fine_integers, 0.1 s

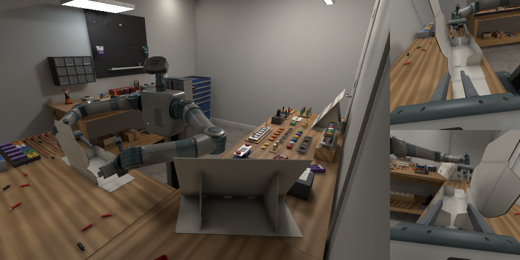R 572 -90 81, 0 97 -24, 100 0 0, 77. L 628 217 86, -1 -84 -54, -100 0 2, 36. Base. Camera 1008 987 569, -75 -55 -36, -59 81 -1
57215,-9036,8126,-13839,-13941,-10841,7684,62818,21738,8576,16161,-15980,8671,3568,0,0,0

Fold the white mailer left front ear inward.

57201,-9070,6737,-13969,-14016,-10687,7834,69302,19871,7239,16266,-15763,8535,2568,-5,1,0
